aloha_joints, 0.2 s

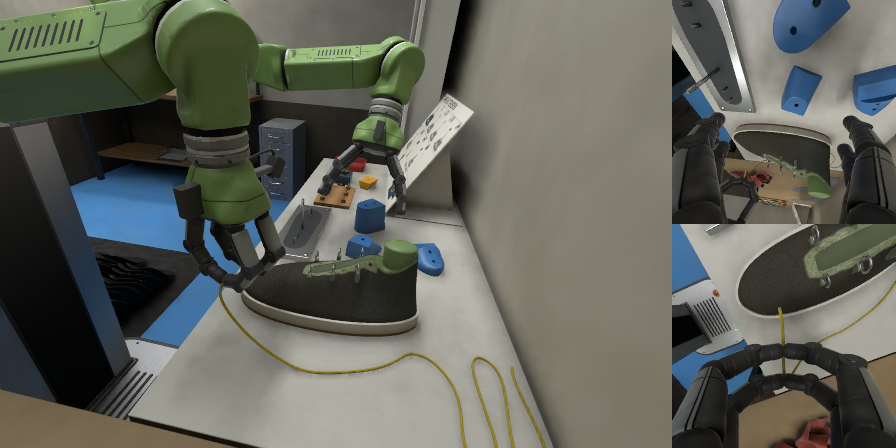R joints -12 -30 93 38 42 -123 74, 474 -114 99, 4 0 -100, 94 -34 4, 0, tips 18 -7 131, 18 6 131, -18 6 131, -18 -7 131. L joints 6 23 49 24 157 132 -50, 596 146 116, -11 -43 -90, 99 -3 -11, 126, tips 18 74 147, 18 -74 147, -18 -74 147, -18 74 147. Torso joints 730. Base. Camera 639 -397 349, -14 87 -47, 98 20 7
[0.101, 0.402, 0.859, 0.423, 2.738, 2.307, -0.866, 1.00, 0.018, 0.074, 0.147, 0.018, -0.074, 0.147, -0.018, -0.074, 0.147, -0.018, 0.074, 0.147, -0.212, -0.515, 1.623, 0.661, 0.734, -2.139, 1.295, 0.00, 0.018, -0.007, 0.131, 0.018, 0.006, 0.131, -0.018, 0.006, 0.131, -0.018, -0.007, 0.131, 0.730, 0.000, 0.000, 0.000]

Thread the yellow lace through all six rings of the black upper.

[0.101, 0.402, 0.859, 0.424, 2.738, 2.306, -0.865, 1.00, 0.018, 0.074, 0.147, 0.018, -0.074, 0.147, -0.018, -0.074, 0.147, -0.018, 0.074, 0.147, -0.263, -0.580, 1.682, 0.655, 0.694, -2.081, 1.590, 0.00, 0.018, 0.000, 0.127, 0.018, -0.006, 0.124, -0.018, -0.007, 0.123, -0.018, 0.006, 0.123, 0.730, 0.000, 0.000, 0.000]
